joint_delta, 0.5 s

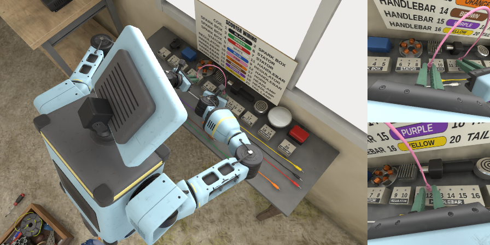R joints 95 19 -99 95 21 -65 85, 602 -16 58, 75 15 -64, 20 -98 0, 18. L joints 99 39 -97 117 24 -68 82, 557 121 110, 75 -14 -65, -19 -98 -1, 10. Torso joints 449. Base. Camera 85 -416 1189, 23 35 -91, 70 -71 -10

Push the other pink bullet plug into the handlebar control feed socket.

R538602508700518405520500 L482421503416493505504490 B500500500
